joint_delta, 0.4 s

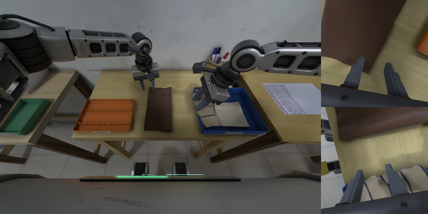R joints 97 56 -107 122 95 -62 -27, 364 -146 97, 0 31 -95, 100 -1 0, 41. L joints 89 18 -104 78 -87 74 -111, 496 61 50, 0 -3 -100, -16 99 -3, 38. Torso joints 336. Base. Head 0 56. Camera 111 0 446, 56 0 -83, 0 -100 0

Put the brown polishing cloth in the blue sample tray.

R488452507468496508517497 L507544509566507489673500 E499499
